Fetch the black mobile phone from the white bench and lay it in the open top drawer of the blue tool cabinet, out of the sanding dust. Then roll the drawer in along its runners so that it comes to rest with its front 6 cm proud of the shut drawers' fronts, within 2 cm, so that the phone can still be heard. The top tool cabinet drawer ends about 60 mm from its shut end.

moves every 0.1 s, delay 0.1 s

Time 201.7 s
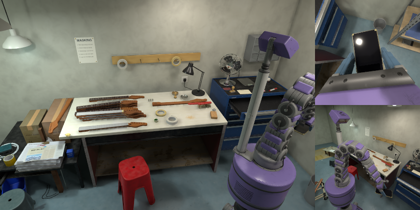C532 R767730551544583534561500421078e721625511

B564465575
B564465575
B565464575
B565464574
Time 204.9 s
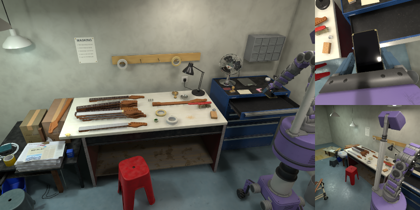C532 R760730684492583555599500514078e773626622

R497525533
R497527536
R498528536
R498527536
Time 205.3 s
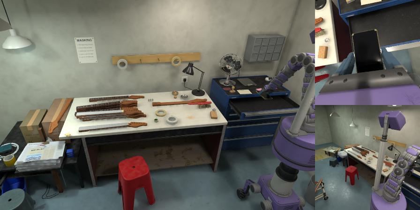C532 R758743698492584554599500514078e773637637

R498527535
R497526537
R497527535
R498527535
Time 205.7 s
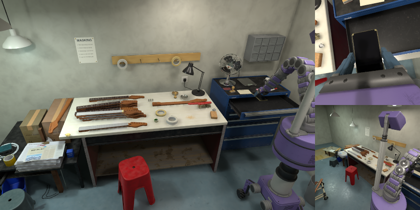C532 R757756715492584554599500514078e770651652

R498527535
R498527537
R499525536
R498522529
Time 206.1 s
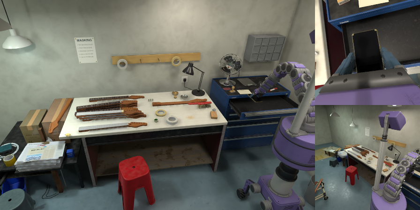C532 R755770731493584554599500513078e766666665

R498519523502499500500
R498517521
R498518516
R497517513500500501500
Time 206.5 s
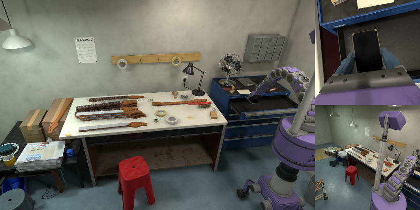C532 R755781741492584554599499514078e763679671

R498517509
R499517509
R500524508
R501536506
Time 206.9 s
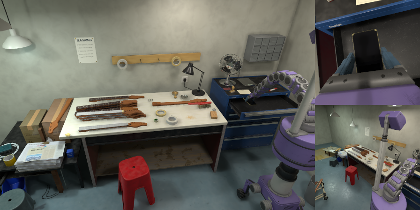C532 R753788746492584554599501515078e764689676

R501538504
R500532503
R501521502e493527501
R502515500
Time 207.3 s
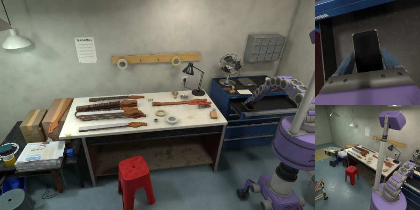C532 R753805749492584554599500515078e763705679

R502506500
hold
hold
R501498499
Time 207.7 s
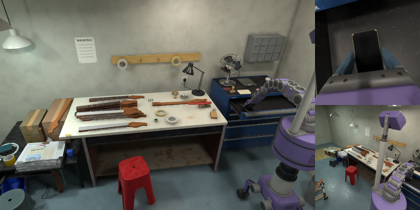C532 R753810750492584554599500514078e762710679

hold
R501499499
R502500499
R502502499
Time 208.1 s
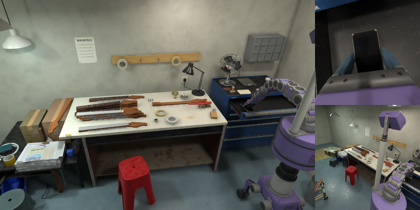C532 R753810750492584554599500514078e762710679

R501502499
R501503499501500499500
R501503498
R501503498
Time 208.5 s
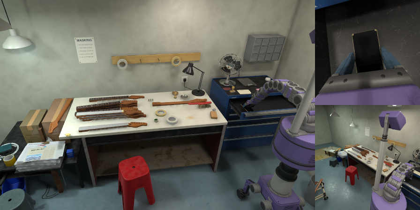C532 R753812750492583555599500514078e762712679

R501502498
R501503498
R501503498
R501502498
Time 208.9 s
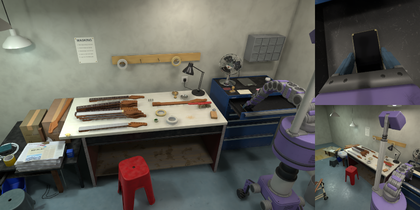C532 R753814750493583555599499514078e762714679

R501502499
R501501499
R500500499
R501499499
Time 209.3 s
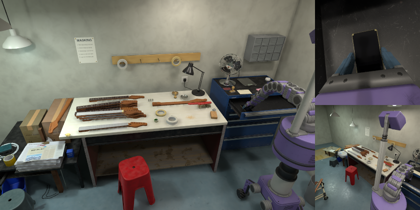C532 R753816750493583555599499514078e762716679

R501500499
R501500499
R500500499
R501498499
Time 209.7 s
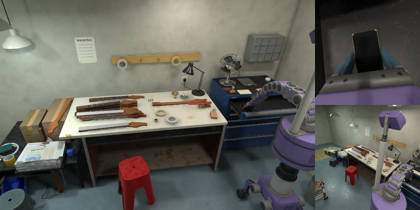C532 R754817750493583555599499514078e762717679

R501497499
hold
hold
hold
hold
